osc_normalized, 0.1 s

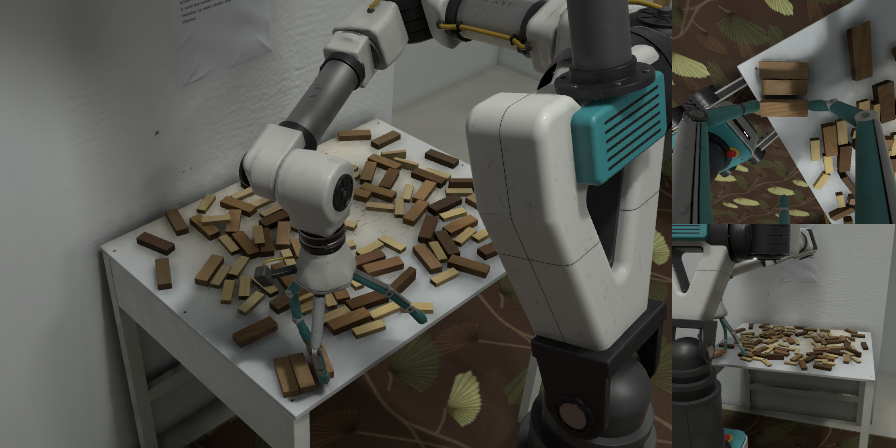R 367 58 34, -3 -6 -100, 51 -86 3, 139, tips 0 -44 200, 38 23 200, -119 69 177. Base. Camera -222 681 881, 55 -59 -59, -73 -69 1

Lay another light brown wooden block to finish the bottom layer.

[0.003, 0.004, -0.022, 0.000, 0.000, 0.000, -0.42, 0.000, 0.000, 0.000, 0.000, 0.000, 0.000, 0.000, 0.000, 0.000, 0.000, 0.000, 0.000]
